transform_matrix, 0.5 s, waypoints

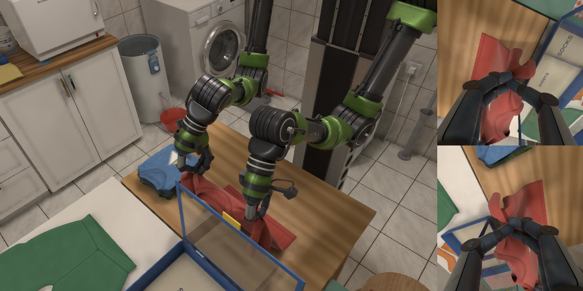R 598 -60 250, -1 0 -100, -96 26 1, 0, tips 0 -4 140, 12 6 144, -12 7 144. L 600 151 251, -1 0 -100, 97 25 -1, 0, tips 0 3 141, 12 -5 144, -12 -8 145. Base. Camera 955 408 909, -49 -52 -70, -68 73 -5
right matrix: -0.263 -0.965 -0.014 0.598 -0.965 0.263 0.003 -0.060 0.001 0.014 -1.000 0.250; gripper: 0.000; thumb: 0.000 -0.004 0.140; index: 0.012 0.006 0.144; middle: -0.012 0.007 0.144
left matrix: -0.252 0.968 -0.013 0.600 0.968 0.252 0.003 0.151 0.006 -0.012 -1.000 0.251; gripper: 0.000; thumb: 0.000 0.003 0.141; index: 0.012 -0.005 0.144; middle: -0.012 -0.008 0.145
base: 0.000 0.000 0.000

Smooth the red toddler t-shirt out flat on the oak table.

right matrix: -0.263 -0.965 -0.021 0.602 -0.965 0.263 -0.002 -0.075 0.008 0.020 -1.000 0.317; thumb: 0.000 0.014 0.130; index: 0.012 -0.010 0.136; middle: -0.012 -0.011 0.135
left matrix: -0.252 0.968 -0.015 0.603 0.968 0.252 0.003 0.136 0.007 -0.014 -1.000 0.317; thumb: 0.000 -0.016 0.129; index: 0.012 0.012 0.135; middle: -0.012 0.012 0.135
